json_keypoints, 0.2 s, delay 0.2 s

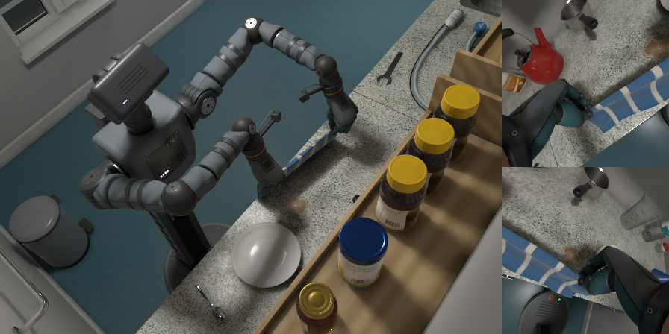R 343 161 1034, -23 4 -97, 96 -15 -24, 0, tips 16 38 124, 21 50 126, 5 48 126, -12 47 122, -28 49 109. L 384 426 1032, -24 3 -97, -96 15 25, 0, tips 17 -39 125, 22 -52 126, 5 -49 124, -12 -47 122, -27 -48 110. Camera 866 -317 2136, -45 36 -82, 76 64 -14
{"right": {"points": [370.6, 156.9, 1150.1, 333.0, 162.6, 1035.9, 352.2, 159.7, 1031.1], "thumb": [15.7, 38.3, 124.4], "index": [21.3, 50.4, 125.7], "middle": [5.2, 47.9, 126.0], "ring": [-12.5, 47.3, 122.0], "little": [-28.0, 48.9, 108.7]}, "left": {"points": [413.0, 422.4, 1148.5, 374.1, 427.7, 1034.7, 393.2, 424.8, 1029.8], "thumb": [16.5, -38.9, 124.5], "index": [22.5, -52.1, 126.2], "middle": [5.3, -49.4, 124.0], "ring": [-12.4, -46.9, 121.9], "little": [-27.2, -48.5, 109.6]}}

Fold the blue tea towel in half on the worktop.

{"right": {"points": [413.1, 150.8, 1115.5, 378.2, 156.5, 1000.4, 397.5, 153.7, 996.1], "thumb": [20.5, 75.7, 104.1], "index": [18.6, 28.1, 114.2], "middle": [4.7, 36.7, 119.6]}, "left": {"points": [456.6, 417.4, 1113.6, 418.3, 423.5, 999.6, 437.8, 420.6, 994.7], "thumb": [20.1, -76.6, 103.8], "index": [18.0, -27.8, 114.1], "middle": [5.1, -41.0, 119.4], "ring": [-12.4, -46.8, 121.9], "little": [-27.1, -48.5, 109.6]}}
